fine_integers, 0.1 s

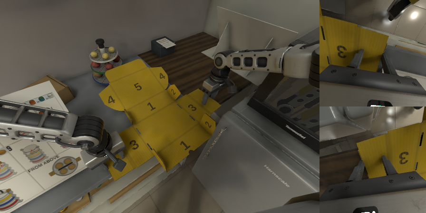R 530 -323 18, -2 4 -100, -44 90 4, 52. L 315 114 16, 1 -3 -100, -44 90 -4, 52. Base. Head -10 50. Camera 116 -13 517, 63 -11 -77, -17 -98 0
53003,-32297,1787,6993,-30521,-628,5176,31509,11371,1604,-7148,30523,-547,5165,0,0,0,-1756,8740

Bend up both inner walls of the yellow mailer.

52426,-30842,2739,7191,-30709,1120,5037,32164,10054,2648,-7186,30730,1185,5031,-17,1,-1,-1764,8732
